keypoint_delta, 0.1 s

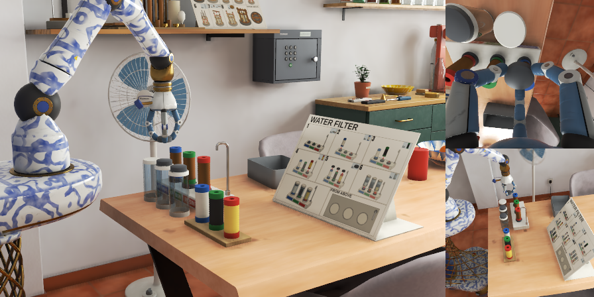R -189 325 1762, 1 100 1, -14 -1 99, 42, tips 0 -29 146, 25 14 146, -25 15 146. Base. Camera 519, 0 20 98, 100 0 0

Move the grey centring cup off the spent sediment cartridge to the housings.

R481508473495500512500501483t500511496i487493495m513492495
